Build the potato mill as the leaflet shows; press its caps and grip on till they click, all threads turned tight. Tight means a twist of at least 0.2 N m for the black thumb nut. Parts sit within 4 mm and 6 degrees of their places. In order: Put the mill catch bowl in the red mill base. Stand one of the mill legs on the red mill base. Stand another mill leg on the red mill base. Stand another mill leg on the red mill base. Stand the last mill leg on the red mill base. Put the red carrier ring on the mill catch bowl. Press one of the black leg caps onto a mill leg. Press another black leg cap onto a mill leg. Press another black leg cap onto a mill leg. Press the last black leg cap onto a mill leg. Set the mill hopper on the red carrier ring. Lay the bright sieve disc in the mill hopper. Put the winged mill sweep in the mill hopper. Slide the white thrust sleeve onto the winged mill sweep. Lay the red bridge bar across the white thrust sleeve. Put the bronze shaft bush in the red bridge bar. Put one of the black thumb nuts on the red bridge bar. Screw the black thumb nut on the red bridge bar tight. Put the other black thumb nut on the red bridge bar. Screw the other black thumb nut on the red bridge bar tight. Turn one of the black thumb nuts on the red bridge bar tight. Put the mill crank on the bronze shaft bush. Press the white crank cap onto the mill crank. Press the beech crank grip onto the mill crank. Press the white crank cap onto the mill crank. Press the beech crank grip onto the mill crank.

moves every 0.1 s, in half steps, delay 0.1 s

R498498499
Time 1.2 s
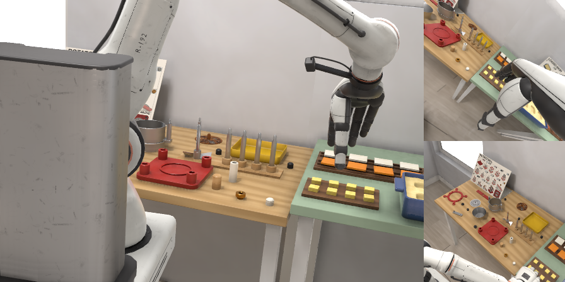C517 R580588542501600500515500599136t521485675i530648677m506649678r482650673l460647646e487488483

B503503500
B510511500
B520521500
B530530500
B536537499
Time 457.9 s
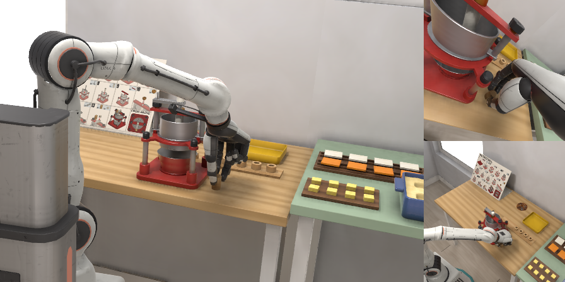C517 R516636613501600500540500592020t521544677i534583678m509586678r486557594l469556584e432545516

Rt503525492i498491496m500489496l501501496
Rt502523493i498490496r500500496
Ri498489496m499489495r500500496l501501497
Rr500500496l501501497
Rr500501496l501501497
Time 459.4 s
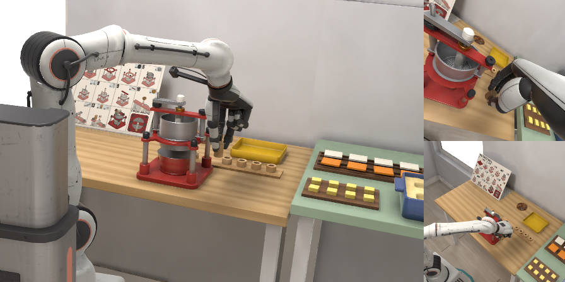C517 R515606613501600500540499592015t521548676i533583678m508585677r486561580l469560572e428545513

R486396508499500502500
R480396512
R476398514
R470400518
R462406523
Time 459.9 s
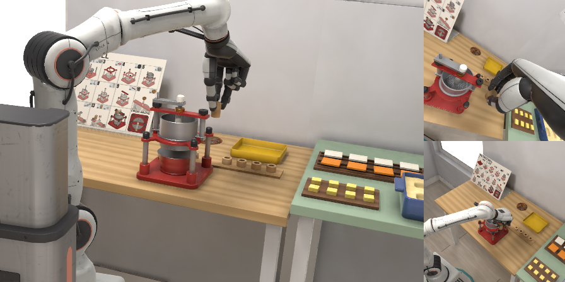C517 R510581616501600500541500591015t521548676i533583678m508585677r486561580l469560572e430545514

R453414527
R441426534
R430442541
R419468547
R414494549
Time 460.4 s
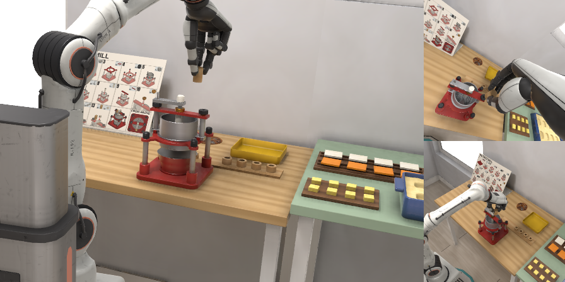C517 R495561625501600500541500591015t521548676i533583678m508585677r486561580l469560572e433545518

R411516550
R419532544
R432540536
R448542528
R462538520
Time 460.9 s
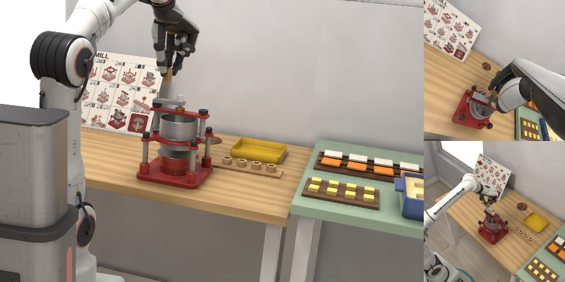C517 R473568637501600499541500591015t521548676i533583678m508585677r486561580l469560572e432545516

R477528513
R488518505
hold
hold
R501498498
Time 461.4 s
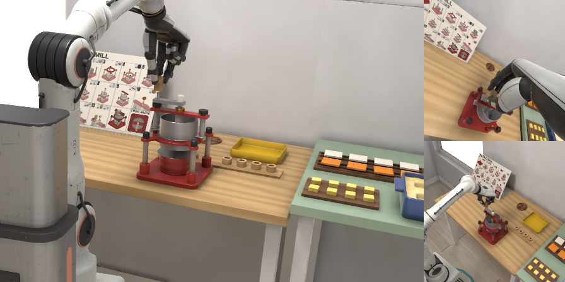C517 R469574639500600500541500591015t521548676i533583678m508585677r486561580l469560572e431545515

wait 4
R500500500
R498504499504500497500
R498508499
R498508499
R500510500
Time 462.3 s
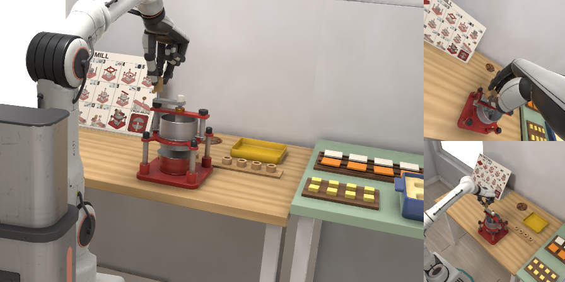C517 R469575639501600501540498591015t521548676i533583678m508585677r486561580l469560572e431545513

R501512498
R501510498
R501508498
R501508498t501530488
R501510498
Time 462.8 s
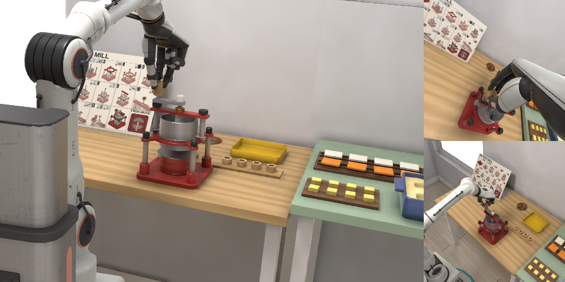C517 R469578639501600501540498591015t521548676i533583678m508585677r486561580l469560572e431545512

R501510498
R501510498
R500510500
R500512500
R501514498
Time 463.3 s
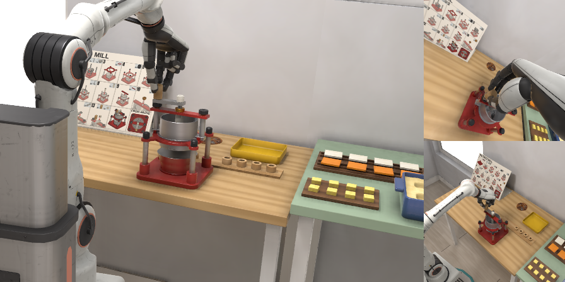C517 R469580640501600502540498591015t521548675i533583678m508585677r486561580l469560572e430545511

R501518498500500500500
R501520498
hold
hold
R503506499
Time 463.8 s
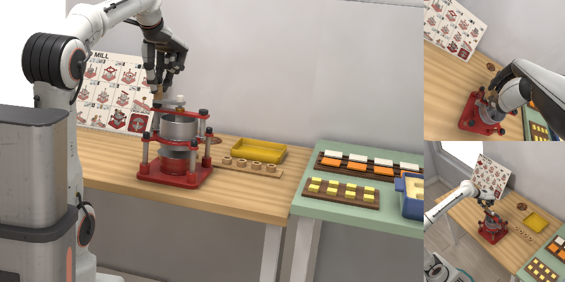C517 R469581639502600503540497591014t521548675i533583678m508585677r486561580l469560572e430545510

R504496497498498504500
R503494490499488506500
R500492484501476507500
R499494481503470504500
R499498481501470503500
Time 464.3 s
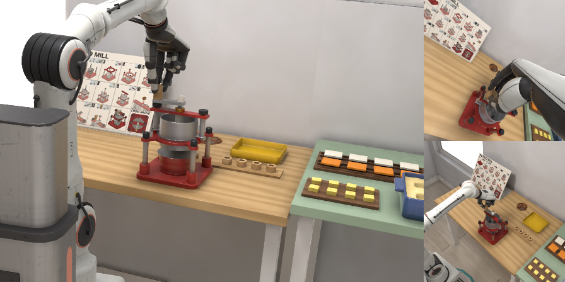C517 R469580638499600502532499595015t521548675i533583678m508585677r486561580l469560572e430546511

R499498481501470503500t502529489m499483492
R502498480502470501500
R502500480500470500500
R502500480499472502500
R503500481499470502500
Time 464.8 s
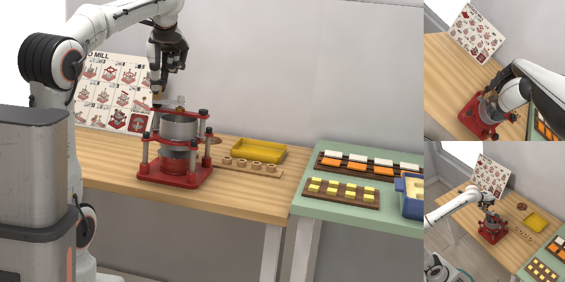C517 R468579633498600503503497600014t521548675i533583678m507585677r486561580l469560572e429546510

R506500481499470502500
R507500483497470501500
R508500481497470501500
R508500481499470502500
R508500481499472502500
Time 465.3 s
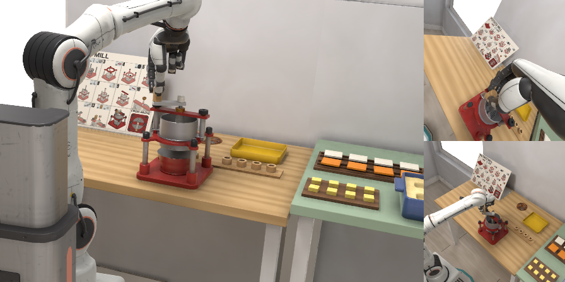C517 R469579628498600502475498597014t521548675i533583678m507585677r486561580l469560572e430545514

R509500484497472501500
R510500485497470501500
R511500483497470501500
R511500483497470501500
R513500484497470501500
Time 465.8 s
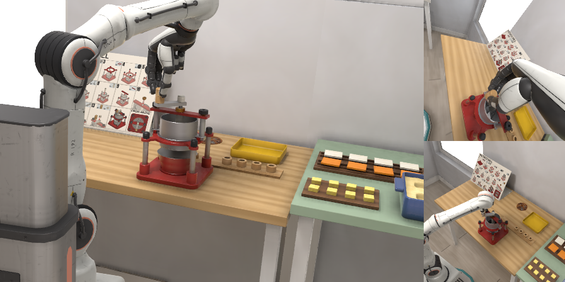C517 R472579623497600501449497586014t521548675i533583678m507585677r486561580l469560572e434545519

R514500487497470501500
R514500487497470501500
R516502488497470501500
R516502488497470501500
R516500491496472500500
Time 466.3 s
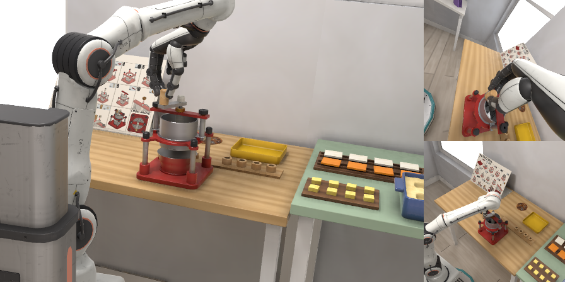C517 R475579620497600501426497567014t521548675i533583678m507585677r486561580l469560572e441547526

R518498492493470501500
R519498494492470502500
R519498494490470501500
R515498497490472501500
R510498503489484503500
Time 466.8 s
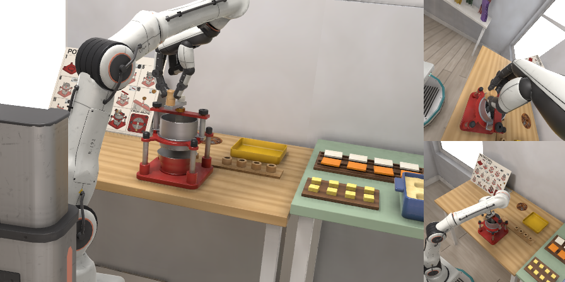C517 R480579618497600497410498544014t520548675i533583677m507585677r486561580l469560572e450550537

R504498505
R498500504493500501500
hold
hold
hold
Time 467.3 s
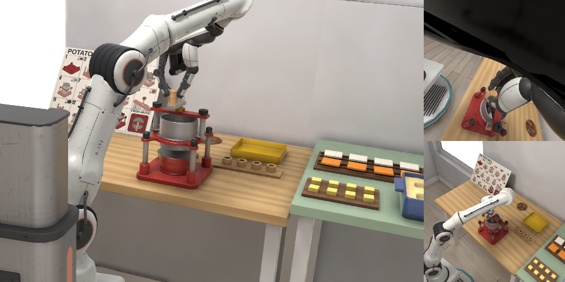C517 R481578618496600492407499537014t521548675i533583678m507585677r486561580l469560572e455553543

R501500498501500498500
R501502498504500497500
R500504496505500498500t501529489
R500504496505500498500
R499506493508500498500
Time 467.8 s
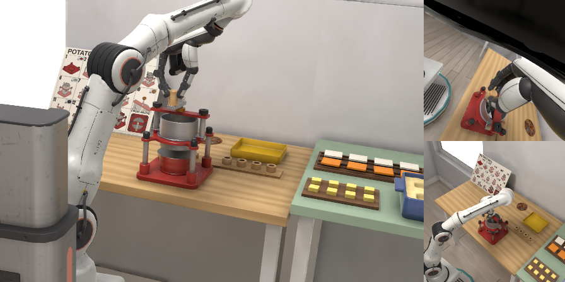C517 R482579618496600494407499537014t521548675i533583678m507585677r486561580l469560572e454552541

R498506492511500497500
R497504494
R497502496
hold
hold
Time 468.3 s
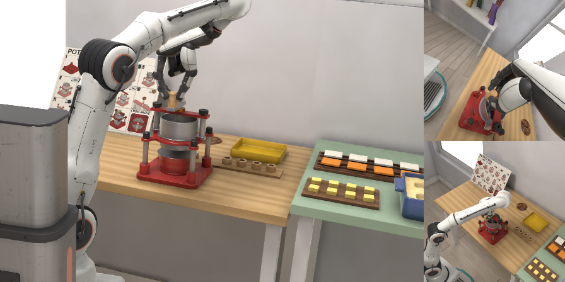C517 R481580617498600500407498537014t520548675i533582677m507585677r486561580l469560572e451550537

hold
Rt500515495i499492497m501491496
Rt499500500i500499500m500499500
Rt500499500i500501500m500501500
Rt500499500i499502500m499502500
Rt500499500i500503500m500502500
Rt500498500i500503500m500503500
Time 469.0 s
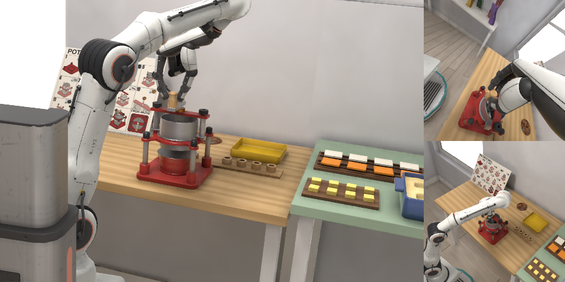C517 R481580617498600500407498537019t520545676i534584678m507586677r486561580l469560572e451550537

Rt500493500i500510500m500508500r500499502l501498504
Rt501493500m501507500r500497509l500498504
Rr500499507l501497508
Rt501499501r500499504l500499505
Rm501501501r500500503l500500504
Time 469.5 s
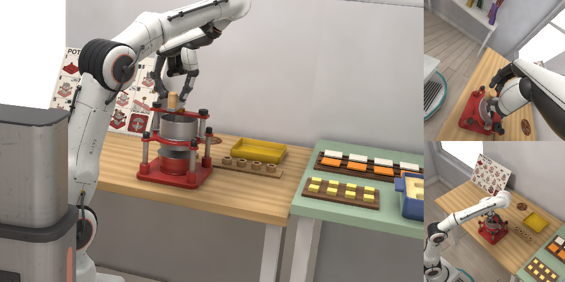C517 R481580617498600500407498537035t521538676i533595678m508594677r486558587l469557577e451550537

Rl500500502
R499494497501508498500r500500503l501500502
R499482497501522498500r500500503l501500502
R499472497501532498500r500500503l501500502
R499472497501536498500r500499502
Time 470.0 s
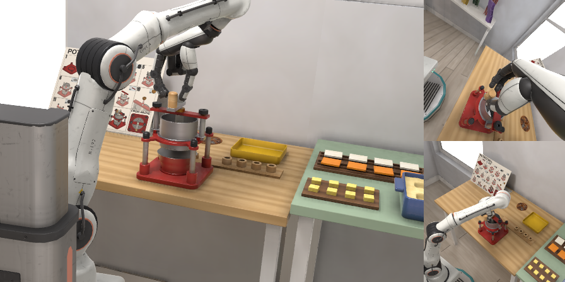C517 R481579617499600500410499544036t521538677i533595678m509595678r486558591l470556582e449549535

R499472497501536498500r500499502l500499501
R499472497502536496500l500499501
R498478499502526496500
hold
hold
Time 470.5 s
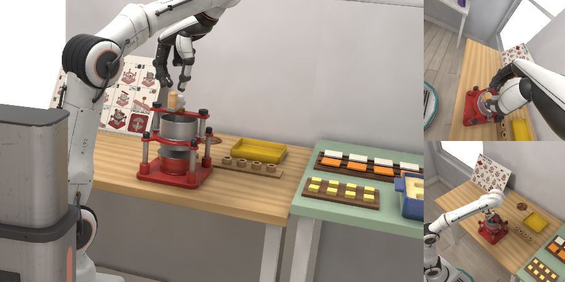C517 R481572617500600499428500569036t521538677i533595678m509595678r486557594l469555584e444547529

hold
hold
hold
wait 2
R507500517500506500500
R512500536500512500500
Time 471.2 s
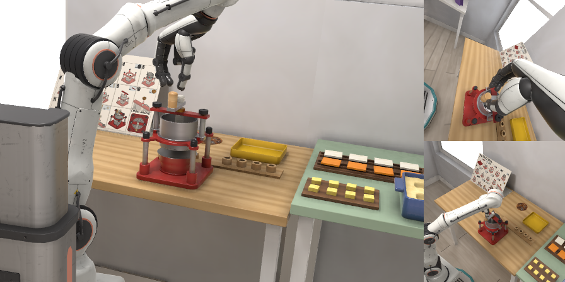C517 R481571617501600500428500570036t521538677i533595678m509595678r486557594l470555584e443547528

R515502547500514500500
R514504546500512500500
R513512543501512498500
R511520538503512499500
R509520530503510499500
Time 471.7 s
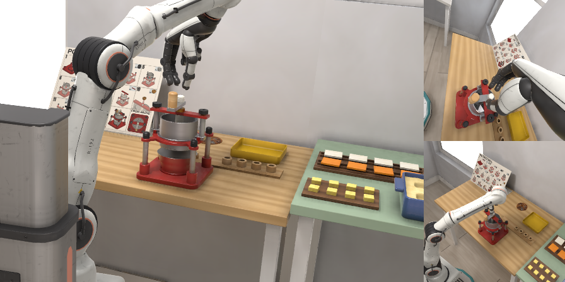C517 R485574629500600499437501578036t521538677i533595678m509595678r486557594l470555584e448549535

R506516522503508499500
R503508511
R502502501503502499500
hold
R499498497
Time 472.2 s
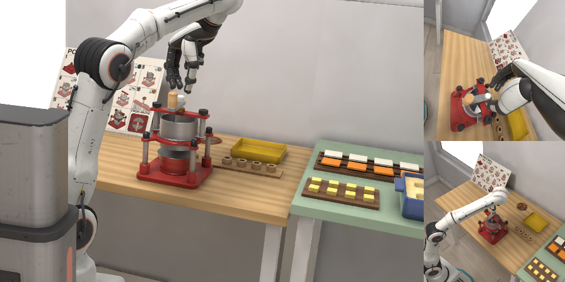C517 R486577633500600500441501581036t521538677i533595678m509595678r486557594l470555584e449549536

hold
hold
hold
R498508499
R498518499
R499524497
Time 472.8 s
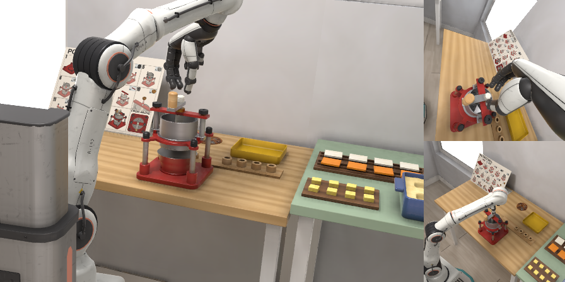C517 R486577633501600500441500581036t521538677i533595678m509595678r486557594l470555584e448549535

R499524497
R501522498
R500516500
R501508498
hold
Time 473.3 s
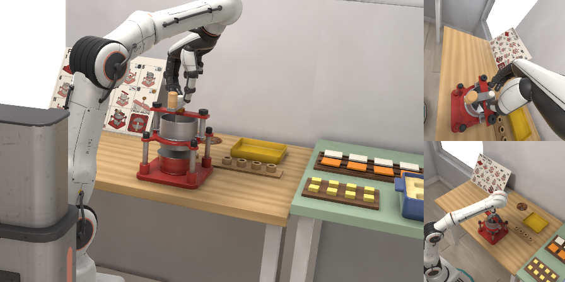C517 R486584634501600500441500581036t521538677i533595678m509595678r486557594l470555584e447549534

R499498497
R498498499
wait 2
Rt500506500i500496501m500494500
hold
Rt500506500i500495500m500494500
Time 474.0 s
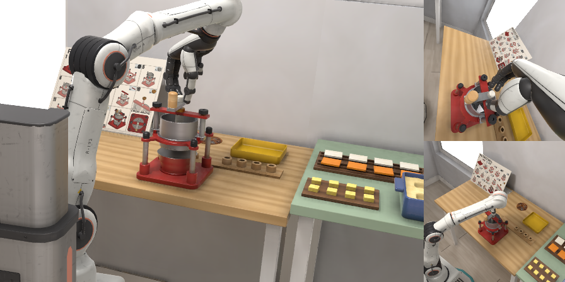C517 R486584633501600500441500581034t521539677i534594678m509594678r486557594l470555584e447548534

Rt500505500i500493500m500494500
Rt500505500i500493500m500494500
Rt500505500i500494500m500494500
Rt500505499i500493499m500494499
Rt500500499i500493499m500499499
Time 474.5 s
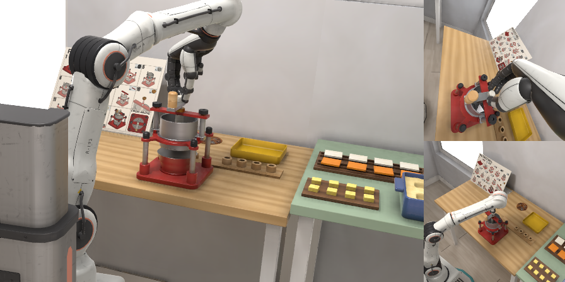C517 R486584633501600500441500581016t522547677i534585679m509584679r486557594l470555584e447548534

Rt501513496i499493498m499494497r500500498l501500499
Rt502526491i498489495m499488494r500500496l501501496
Rt503529490i497489495m499487494r500500496
Rt503525492m500489496r500500496l501501496
Rm499489495r500500496l501501497
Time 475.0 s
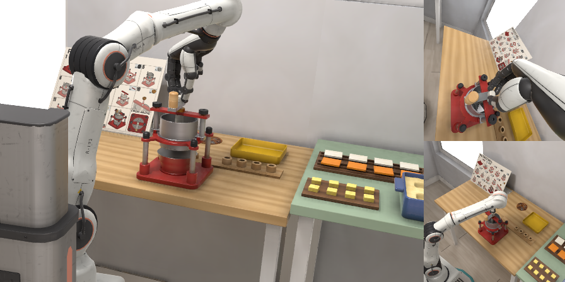C517 R486584633501600500441500581011t521550676i534582678m509582677r486557590l470556581e447548534

Rr500500496l501501497
Rr500501496l500501497
Ri498487496r499501496l500500497
Rm500489495r499501496l500501497
R499500497
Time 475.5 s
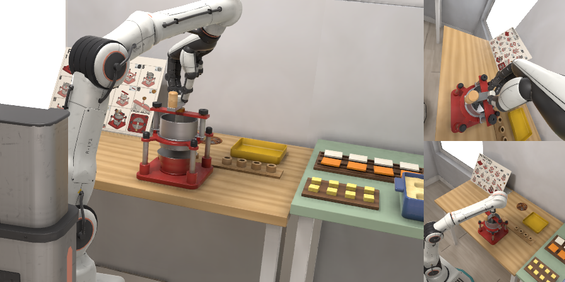C517 R486584633501600500441500581010t521551676i534583678m508582678r486558584l470558576e447548534

R499504497i497487495r500501497l500501497
R498508499
R500510500t503525491i497486495m500488495r500502498l500501498
R500514500t503529489i496485494m500487494
R501518498t504532487i496483493m500485493r499502499
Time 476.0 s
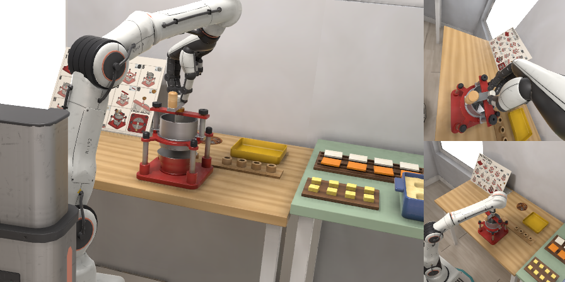C517 R486584633501600500441500581010t521551676i534582678m508582677r486559580l469559572e446548533

R501518498t504533486
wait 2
R501514498
R501508498
R500504500
R500498500
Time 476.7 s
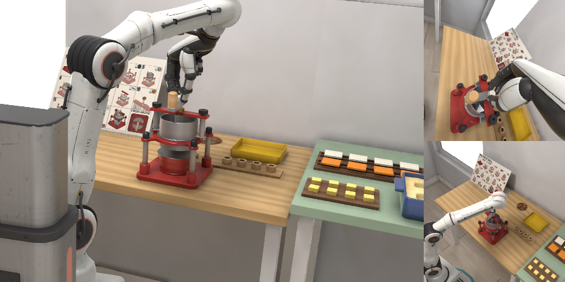C517 R486584633501600501441500581010t522551676i534582678m509582677r485561579l469560572e446548533

R501494498
R501490498
hold
hold
hold
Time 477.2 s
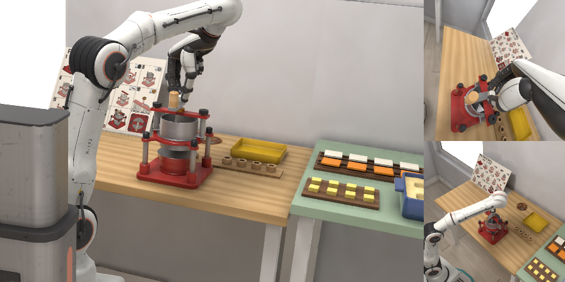C517 R486584633501600500441500581010t522551676i534582678m509582678r485561579l469560572e447549534

R498498499t504532487m498484492
R498500499
R499502497
hold
hold
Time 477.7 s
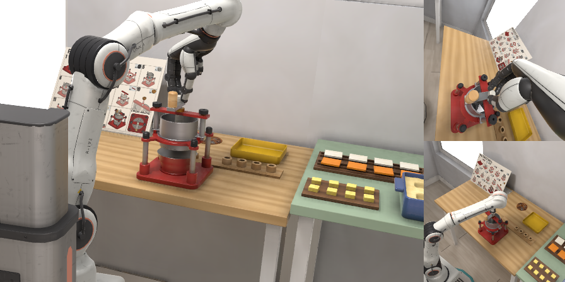C517 R486584633501600500441500581009t521551676i534582678m507581677r485561579l469560572e447548533

hold
Rt502517495i498491497m500492497
Rt501500500i500499500m500499500
Rt500499500i500501500m500501500
Rt500499500i500502500m500502500
Rt500499500i500502500m500502500
Rt500498500i500503500m500503500
Rt500492500i500509500m500510500r500500504l501498505
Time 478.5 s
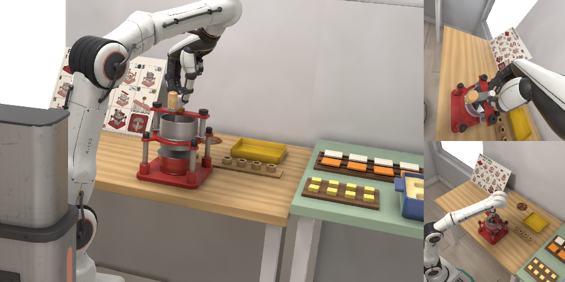C517 R486584633501600500441500581016t521548676i534585678m507584678r485561579l469560572e447548533

Rt500491500i499508500m501509500r500498505l500498504
Rt500494500r500497510l501497508
Rl500499505
Rr500500505l500500504
Rr500500503l501500502
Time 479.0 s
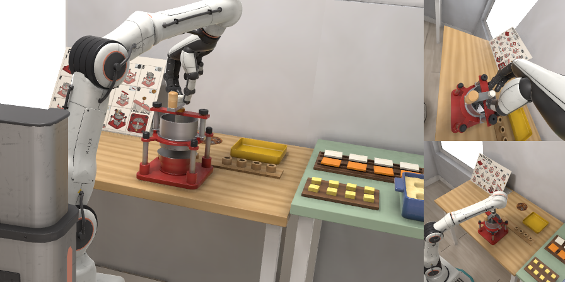C517 R486584633501600500441500581033t521539676i533593678m508593678r486557590l469556580e447548534

Rr500500503l501500502
Rl501500502
Rr500500502l500500502
R499482497t500495500i500505500m501505500
R497454496l501499501
R493434480m500504500l501499501
